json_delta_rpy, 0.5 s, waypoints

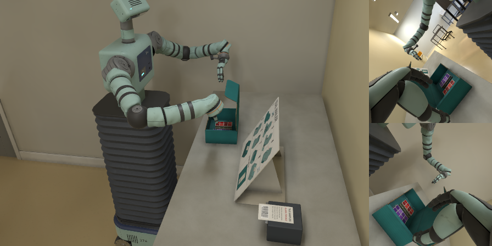R 473 -195 206, 9 38 -92, -15 92 36, 58, tips 13 6 105, 18 76 106, 3 77 105. L 425 242 198, 12 -28 -95, 1 96 -29, 64, tips 13 -1 105, 18 -78 106, 4 -78 105. Base. Camera 710 -1494 922, -25 83 -49, 97 25 -7

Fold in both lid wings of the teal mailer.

{"right": {"position": {"x": 56.7, "y": -12.2, "z": -16.5}, "rotation": {"roll": -17.4, "pitch": -18.3, "yaw": 27.5}, "grip": 0.80, "thumb": {"thumb_x": -0.5, "thumb_y": -5.4, "thumb_z": -0.3}, "index": {"index_x": 0.0, "index_y": 2.5, "index_z": -1.1}, "middle": {"middle_x": 0.0, "middle_y": 1.1, "middle_z": 0.0}}, "left": {"position": {"x": 70.8, "y": -5.6, "z": -10.0}, "rotation": {"roll": 16.6, "pitch": -17.3, "yaw": -27.7}, "thumb": {"thumb_x": 0.0, "thumb_y": 0.1, "thumb_z": 0.0}, "index": {"index_x": 0.4, "index_y": 0.2, "index_z": 0.0}, "middle": {"middle_x": 0.0, "middle_y": -0.2, "middle_z": 0.0}}, "base": {"forward": -0.1, "left": 0.1, "turn_left": 0.0}}
